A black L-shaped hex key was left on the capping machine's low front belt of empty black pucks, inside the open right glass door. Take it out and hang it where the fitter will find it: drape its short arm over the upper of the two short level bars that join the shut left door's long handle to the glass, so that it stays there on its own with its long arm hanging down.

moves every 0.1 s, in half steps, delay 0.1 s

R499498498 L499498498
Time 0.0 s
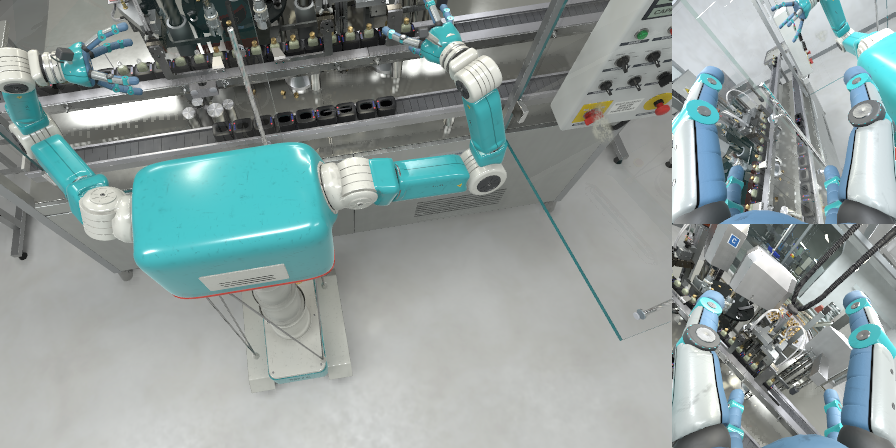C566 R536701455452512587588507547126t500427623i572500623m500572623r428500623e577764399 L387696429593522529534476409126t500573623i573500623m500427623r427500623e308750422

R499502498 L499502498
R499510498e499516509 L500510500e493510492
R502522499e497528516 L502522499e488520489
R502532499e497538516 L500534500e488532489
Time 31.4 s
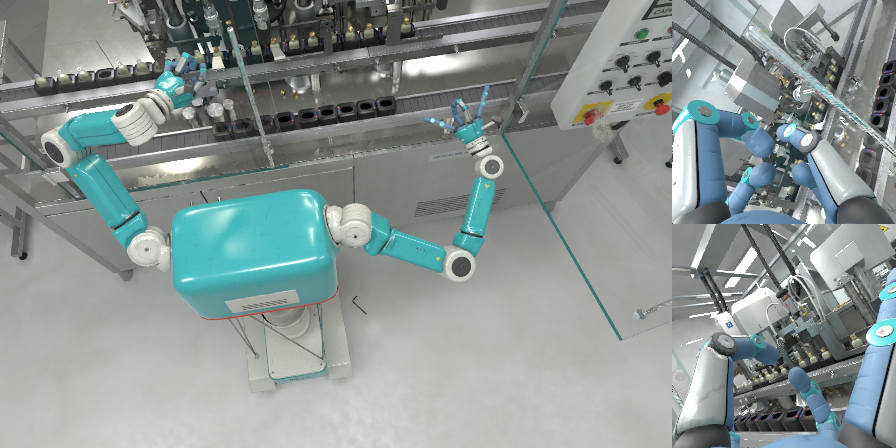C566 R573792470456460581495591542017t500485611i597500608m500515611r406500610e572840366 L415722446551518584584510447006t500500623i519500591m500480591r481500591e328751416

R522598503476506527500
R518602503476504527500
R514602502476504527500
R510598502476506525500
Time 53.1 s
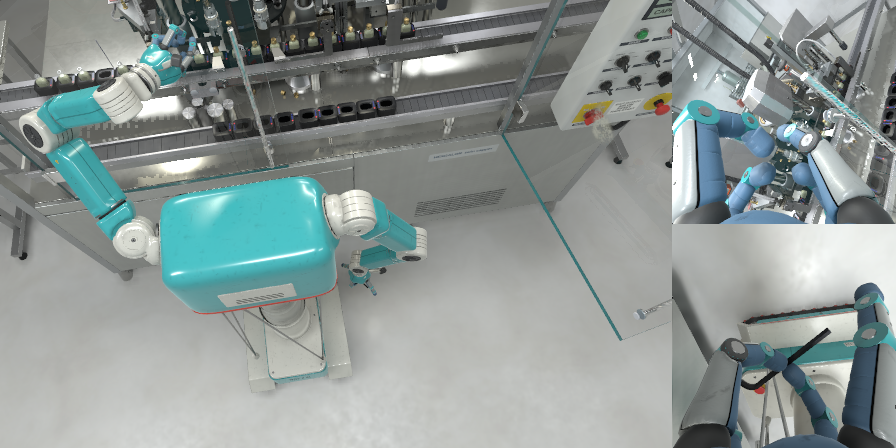C566 R506970396500600500431501428000t500494611i580500620m500508611r413500616e544856388 L415702446551517585584511447006t500500623i519500591m500480591r481500591e328731414

E439409
E463445
hold
hold
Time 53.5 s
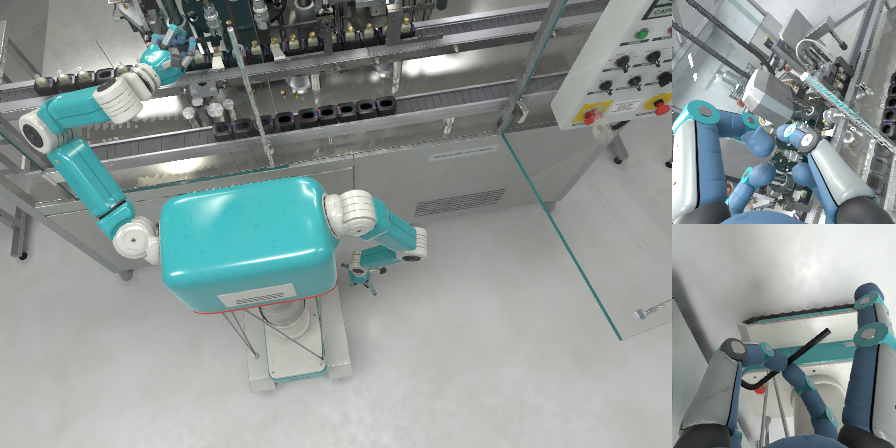C566 R506970396500600500431501428000t500494611i580500620m500508611r413500616e544856388 L415702446551517585584511447006t500500623i519500591m500480591r481500591e328731414

hold
hold
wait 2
R498486508506496506500
R495472519511492512500
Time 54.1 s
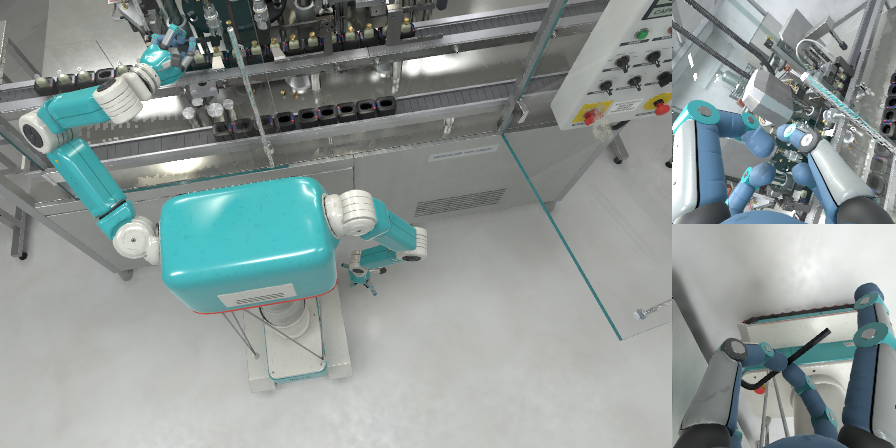C566 R506970396500600500431501428000t500494611i580500620m500508611r413500616e544856388 L415702446551517585584511447006t500500623i519500591m500480591r481500591e328731414

R491460530517488518500
R489452538522486524500
R488448541525486525500
R489448543525486525500
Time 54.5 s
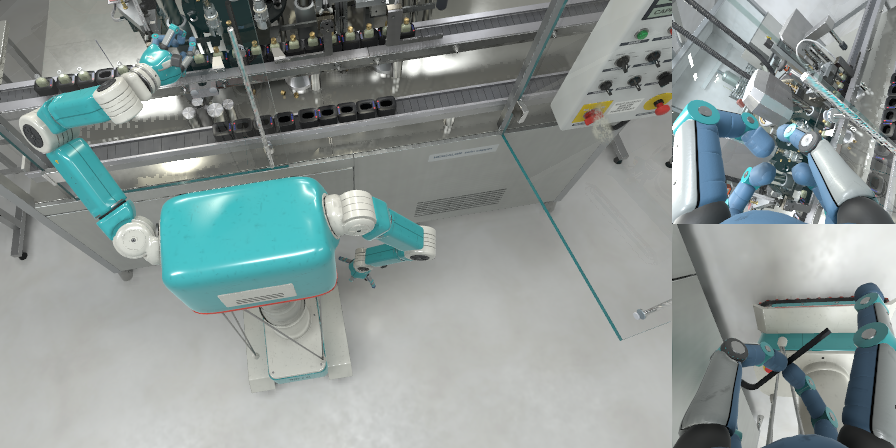C566 R503963403487598512437501422000t500494611i580500620m500508611r413500616e551851386 L415701446551517585584511447006t500500623i519500591m500480591r481500591e328731414

R489448543525486525500
R489448543523486526500
R488448541524486528500
R488448541525486525500
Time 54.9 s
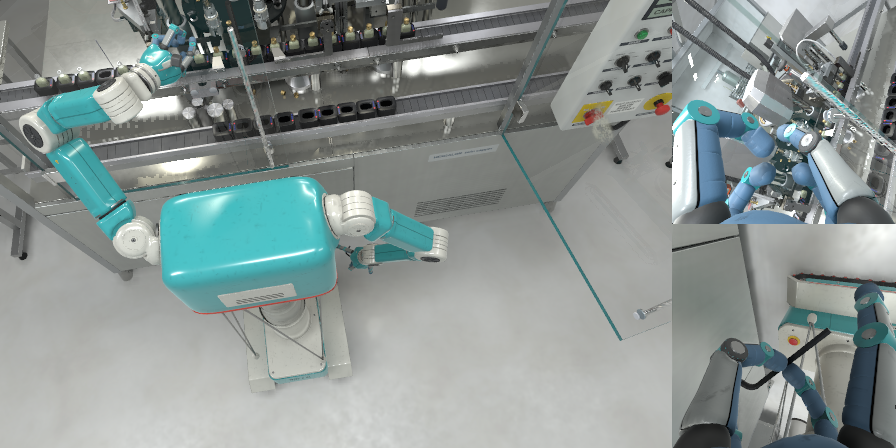C566 R501952412467591527445505417000t500494611i580500620m500508611r413500616e558845383 L415702446551517585584511447006t500500623i519500591m500480591r481500591e328731414

R492446539526484522500
R494440538528484521500
R495436532528484517500
R497432527530482513500
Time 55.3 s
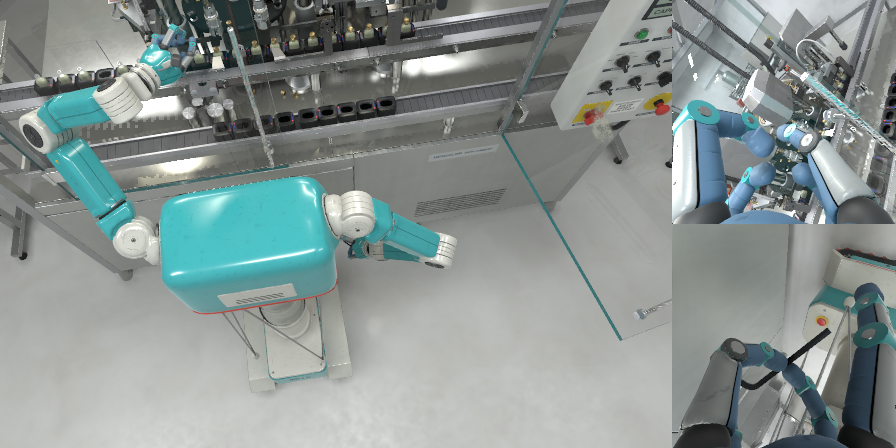C566 R498939421448577538454512412000t500494611i580500620m500508611r413500616e561841376 L415702446551517585584511447006t500500623i519500591m500480591r481500591e328731414

R500430525531480510500
R502426524531480510500
R500426525531480510500
R499426523533480509500
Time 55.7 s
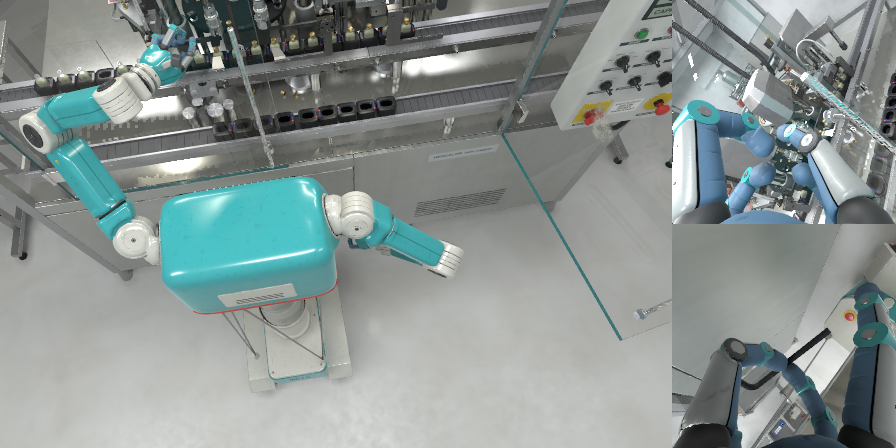C566 R498924427436563545466529411000t500494611i580500620m500508611r413500616e564836368 L415701446551517585584511447006t500500623i519500591m500480591r481500591e328731414

R501426522533482509500
R502426524531482510500
R500426525530480509500
R500428525532480508500e509486500
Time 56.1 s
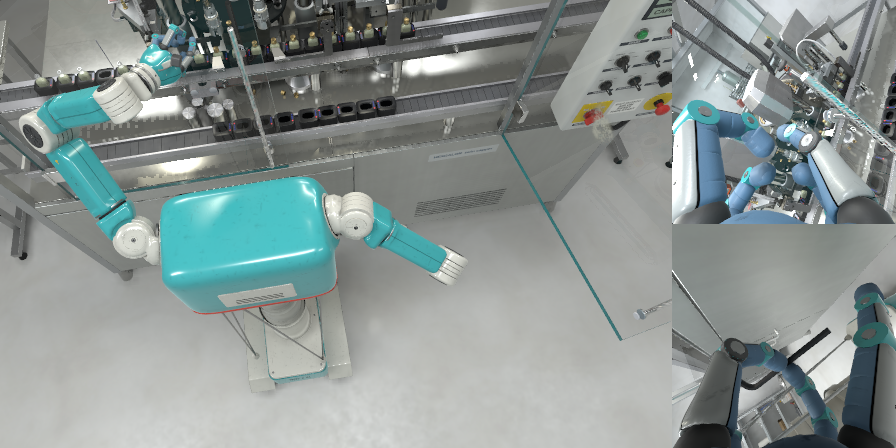C566 R497908432426547547476548415000t500494611i580500620m500508611r413500616e564832362 L415701446551517585584511447006t500500623i519500591m500480591r481500591e328731414

R500430521532480508500e507488501
R501432518531480506500e506490499
R499434514531480503500
R498438513532480500500
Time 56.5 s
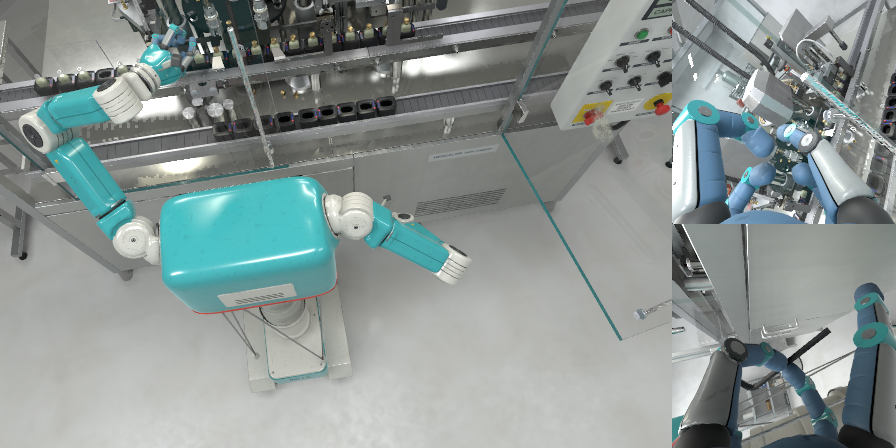C566 R497894436417534545485563424000t500494611i580500620m500508611r413500616e566829362 L415701446551517585584511447006t500500623i519500591m500480591r481500591e328731414

R497438511531480499500
R499440510530480497500
R498442508532480496500
R498442508533480498500
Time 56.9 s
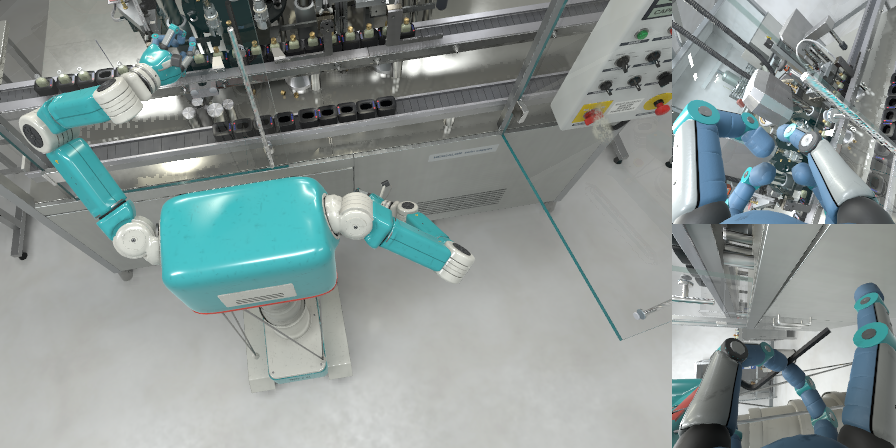C566 R497879439410524538497581442000t500494611i580500620m500508611r413500616e568827363 L415701446551517585584511447006t500500623i519500591m500480591r481500591e328731414

R498440508531480499500
R497440511530480497500
R497440511530478497500
R499440510531478499500
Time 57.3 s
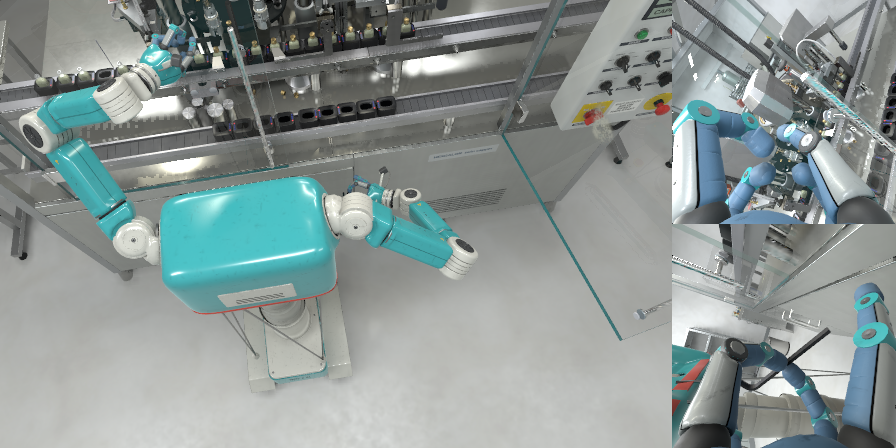C566 R496867441406518528507593463000t500494611i580500620m500508611r413500616e570824365 L415701446551517585584511447006t500500623i519500591m500480591r481500591e328731414

R498440508533480498500
R498440508533480498500
R497440511530480497500e510488526
R497442511530480497500e512486530
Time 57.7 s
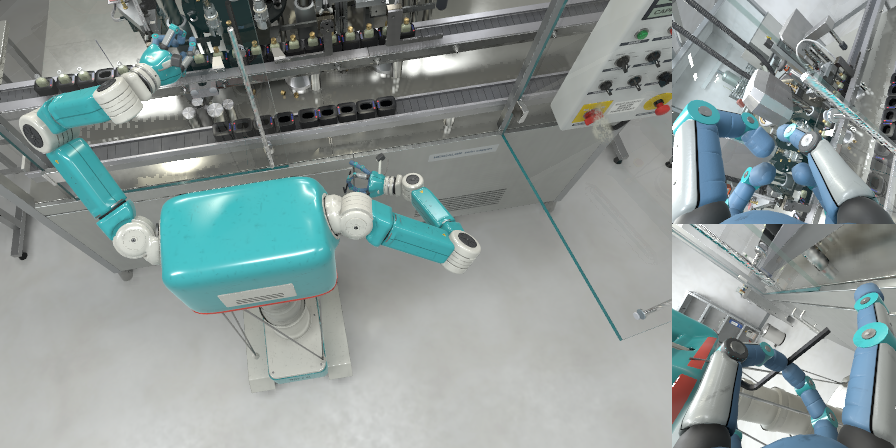C566 R495854443403515517513598488000t500494611i580500620m500508611r413500616e572823369 L415701446551517585584511447006t500500623i519500591m500480591r481500591e328731414

R497448511531480494500
R497452511530480492500
R498460513530482488500
R499466514528482485500
